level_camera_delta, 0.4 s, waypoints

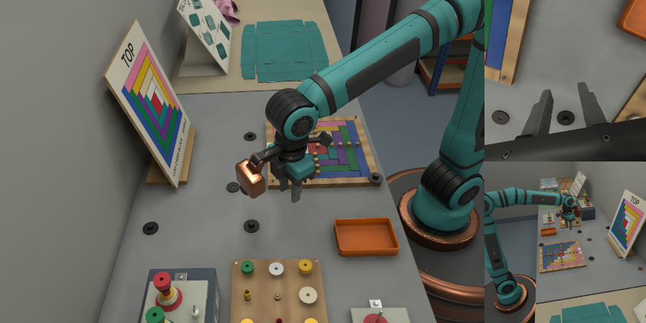R 69 686 646, 0 100 0, 55 0 -84, 34. Camera 767, -4 67 74, 100 6 0

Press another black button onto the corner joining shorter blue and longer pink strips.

R408529464500500501500
